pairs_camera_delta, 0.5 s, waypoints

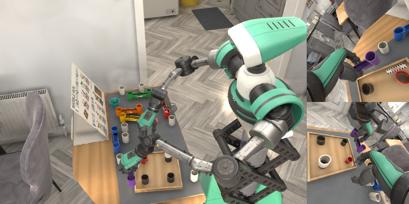R -21 168 1488, 3 76 65, -63 52 -58, 46, tips 15 17 124, 24 77 125, 7 78 125, -10 40 66, -22 39 59. L -106 310 1385, 3 76 65, 99 -12 9, 20, tips 15 -28 124, 23 -63 126, 6 -63 125, -10 -42 56, -22 -42 51. Base. Camera 1942, -4 -76 -64

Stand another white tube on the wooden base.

R: position x=-90 y=-29 z=+52 rotation rx=-1.0 ry=-16.4 rz=-14.2 grip=+1 thumb thumb_x=+0 thumb_y=+0 thumb_z=+0 index index_x=+0 index_y=+1 index_z=+0 middle middle_x=+0 middle_y=+0 middle_z=+0 ring ring_x=+0 ring_y=+0 ring_z=+0 little little_x=+0 little_y=+0 little_z=+0 | L: position x=+55 y=-58 z=+9 rotation rx=+0.0 ry=+3.5 rz=+2.7 grip=-15 thumb thumb_x=+2 thumb_y=-24 thumb_z=-8 index index_x=-2 index_y=+13 index_z=-4 middle middle_x=-1 middle_y=+13 middle_z=-5 ring ring_x=+0 ring_y=+0 ring_z=+0 little little_x=+0 little_y=+0 little_z=+0 | base forward=+0 left=+0 turn_left=+0.0
